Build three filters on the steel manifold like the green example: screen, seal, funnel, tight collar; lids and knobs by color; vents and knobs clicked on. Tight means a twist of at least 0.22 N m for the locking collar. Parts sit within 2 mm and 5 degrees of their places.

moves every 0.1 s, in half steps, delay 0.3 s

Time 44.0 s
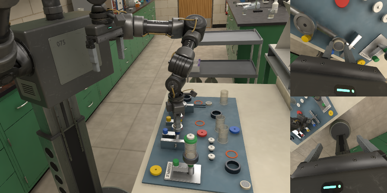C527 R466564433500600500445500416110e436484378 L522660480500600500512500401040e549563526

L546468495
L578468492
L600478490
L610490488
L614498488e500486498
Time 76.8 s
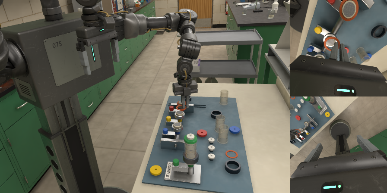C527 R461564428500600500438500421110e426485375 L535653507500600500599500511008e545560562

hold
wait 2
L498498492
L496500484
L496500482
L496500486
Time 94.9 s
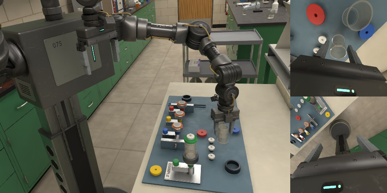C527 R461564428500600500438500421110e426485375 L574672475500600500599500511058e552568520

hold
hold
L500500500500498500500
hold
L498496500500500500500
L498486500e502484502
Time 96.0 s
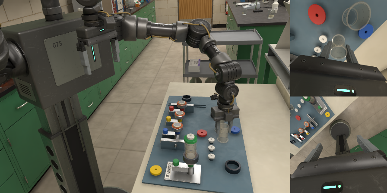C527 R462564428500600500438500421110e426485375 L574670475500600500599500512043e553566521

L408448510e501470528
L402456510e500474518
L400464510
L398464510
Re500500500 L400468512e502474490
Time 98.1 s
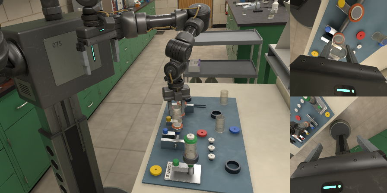C527 R461564428500600500438500421110e426485375 L522645480500600500599500512043e554551526

L498508500
L498508500
hold
L500502498
hold
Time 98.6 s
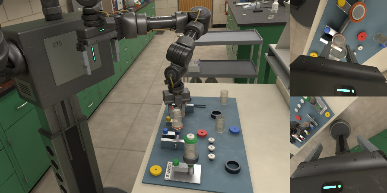C527 R461564428500600500438500421110e426485375 L522649480500600500599500512043e554554525

hold
L500500500500500500515
hold
hold
L500498500
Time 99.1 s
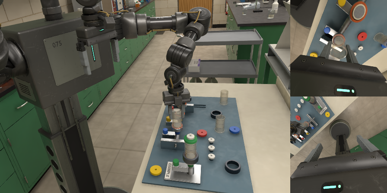C527 R461564428500600500438500421110e426485375 L522650480500600500599500512043e554555525

L500486500
L500468500
L502440500
L508422504e496426514
L538432511e491424532
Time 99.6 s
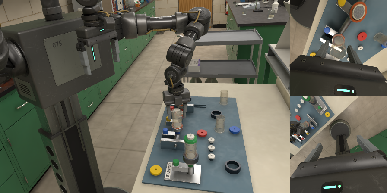C527 R461564428500600500438500421110e426485375 L522649480500600500599500512058e554554525

L568460519e491454558
L590498524e493496564
L597528528e495518552
L599546528e497530542
L595550526e497538530
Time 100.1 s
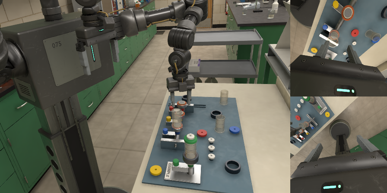C527 R461564428500600500438500421110e426485375 L530634482500600500599500512058e552540533

L592550524
L590550524
L590548524
L587548524
L572546521
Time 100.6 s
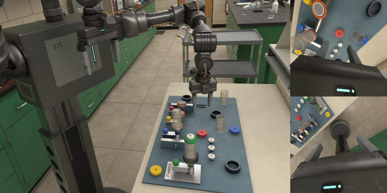C527 R461564428500600500438500421110e425486375 L554644489499600500599501512058e551547543

L554542513
L532532507
L514522504
L504510500
L500504500
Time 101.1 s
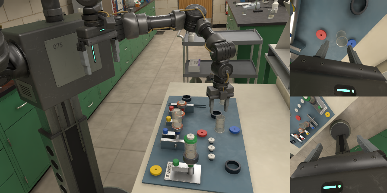C527 R462564428500600500438500421110e425485376 L574656495499600500599501512058e552554541

hold
hold
hold
Re508492498 L500518500e502504492
L500538500
L500552500
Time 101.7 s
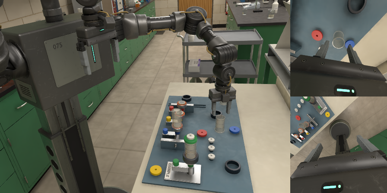C527 R461564428500600500438500421110e425485376 L576659495500600500599500512058e552556540

L500556500
L500544500
L498528498
L498512500
hold
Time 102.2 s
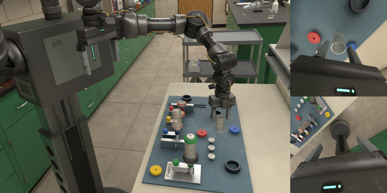C527 R461564428500600500438500421110e426484375 L576668495500600500599500512058e552561537

L500500500
hold
hold
L500500500500500500474
hold
hold
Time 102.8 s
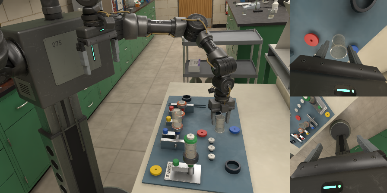C527 R461564428500600500438500421110e426484375 L576672495500600500599500512058e552564536

hold
hold
L500496500
L498486500
L492474502
L470458507
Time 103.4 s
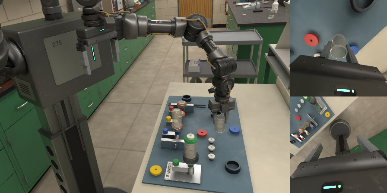C527 R461564428500600500438500421110e426484375 L576672495500600500599500512043e552564536

L448446511
L430444515e491462552
L420446518e491466546
L414446520e489470548
L416448520e489476544
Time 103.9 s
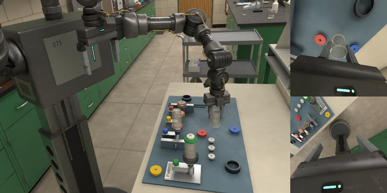C527 R461564428500600500438500421110e426484375 L569663497500600500599500512043e551559542

L416450520e487480538
Re500498502 L416450518e491478530
L414452520e490480522
L418458520e492484516
Re502498498 L428474517e496490508
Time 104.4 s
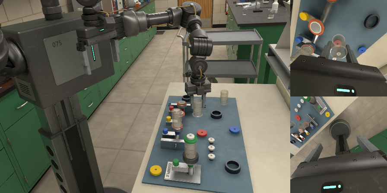C527 R461564428500600500438500421110e426484375 L548649501501600500599499512043e548552554

L442490513
L464504507
L484514502
L496510500
hold
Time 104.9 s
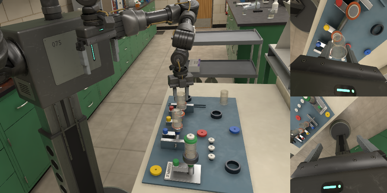C527 R461564428500600500438500421110e426484375 L530642506500600500599500512043e547548558

hold
hold
hold
hold
L500508500
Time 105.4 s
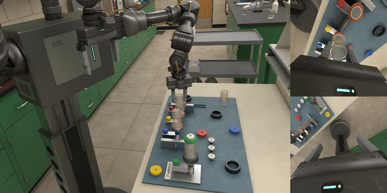C527 R461564428500600500438500421110e426484375 L528644506500600500599500512043e547549557

L498516498
L498520498
L498518498
L500514500
L500510502
L500508500
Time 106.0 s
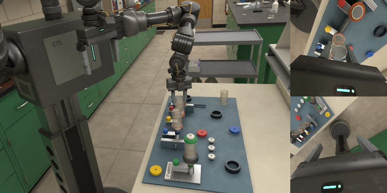C527 R461564428500600500438500421110e426484375 L528647506500600500599500512043e548551556

L500508500
hold
L498502500
hold
hold
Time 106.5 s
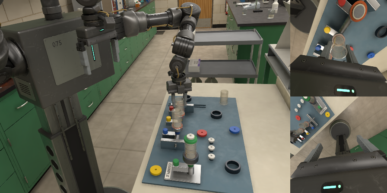C527 R461564428500600500438500421110e426484375 L528650506500600500599500512043e548553556

L500502500500500500515
hold
hold
L498498500
L498484500
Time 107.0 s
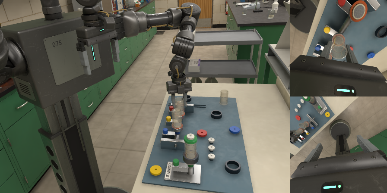C527 R461564428500600500438500421110e426484375 L528650506500600500599500512046e548553556

L500466500
L500434500
L504416504
L535440525
L567478551e464494577
